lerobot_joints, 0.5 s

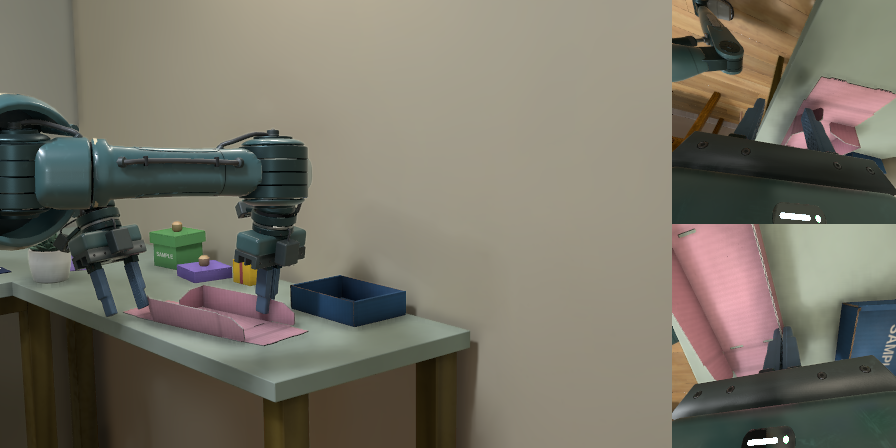R joints 87 28 -97 79 96 -76 -45, 528 -104 28, -2 15 -99, 100 9 -1, 1. L joints 76 44 -89 120 -99 63 -11, 378 59 28, 3 -42 -91, 100 8 0, 52. Torso joints 252. Base. Camera -577 -1406 458, 68 71 -18, 72 -70 -1
{"right_j1.pos": 87.0, "right_j2.pos": 27.8, "right_j3.pos": -96.6, "right_j4.pos": 79.2, "right_j5.pos": 95.5, "right_j6.pos": -75.7, "right_j7.pos": -45.0, "right_grip.pos": 1, "left_j1.pos": 75.9, "left_j2.pos": 44.3, "left_j3.pos": -89.5, "left_j4.pos": 119.6, "left_j5.pos": -98.5, "left_j6.pos": 62.5, "left_j7.pos": -10.9, "left_grip.pos": 47, "t1.pos": 252.2, "forward.pos": 0.0, "left.pos": 0.0, "turn_left.pos": 0.0}

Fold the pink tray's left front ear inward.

{"right_j1.pos": 86.8, "right_j2.pos": 27.8, "right_j3.pos": -96.6, "right_j4.pos": 79.2, "right_j5.pos": 95.5, "right_j6.pos": -75.4, "right_j7.pos": -45.1, "right_grip.pos": 0, "left_j1.pos": 76.4, "left_j2.pos": 36.6, "left_j3.pos": -88.5, "left_j4.pos": 110.5, "left_j5.pos": -97.0, "left_j6.pos": 63.4, "left_j7.pos": -12.6, "left_grip.pos": 35, "t1.pos": 252.1, "forward.pos": 0.0, "left.pos": 0.0, "turn_left.pos": 0.0}
